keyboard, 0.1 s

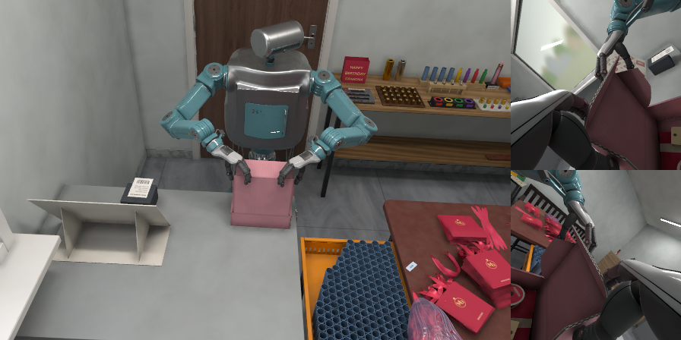R -8 1029 1173, 29 93 -24, 72 -38 -58, 67, tips 14 5 124, 21 87 126, 4 87 125. L 173 1030 1165, -31 93 -22, 77 38 52, 67, tips 15 -5 124, 21 -87 125, 4 -87 125. Base. Camera 2041, 3 64 77, 100 -5 0

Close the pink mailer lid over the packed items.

R> d1 f6 w14 k1 q1 l1 x2 L> f5 w14 k1 e2 j1 x2
